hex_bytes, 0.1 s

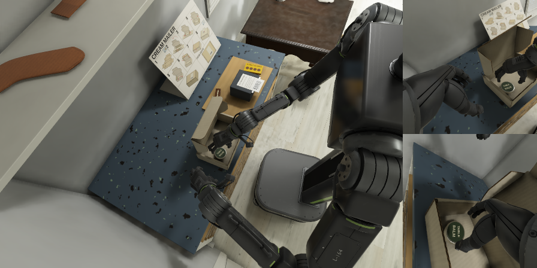R -36 891 317, -10 99 -3, -96 -10 -26, 63, tips 13 1 104, 20 77 106, 5 78 105, -8 33 55, -18 33 50. L -81 756 168, 20 94 28, 81 0 -59, 56, tips 12 -6 105, 18 -74 105, 3 -74 105, -10 -74 102, -24 -76 91. Base. Camera 1759, -13 91 40, 99 14 0

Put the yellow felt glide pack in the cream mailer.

80177774A77B78C7D43658008008008008008008008008008008008008008008008008008008008008004EB800800800800800800800800800800800800800800800800800800
